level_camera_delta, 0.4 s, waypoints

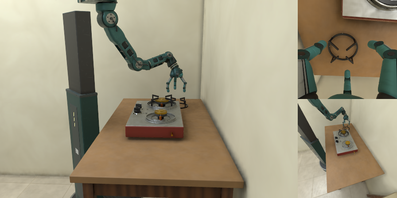R 193 389 1825, -1 100 -1, -86 0 51, 114, tips 0 -66 152, 56 32 153, -56 33 152. Base. Camera 527, 0 24 97, 100 1 0

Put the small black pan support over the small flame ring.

R502554526501477499531t500486500i513508500m486508500 B500500500
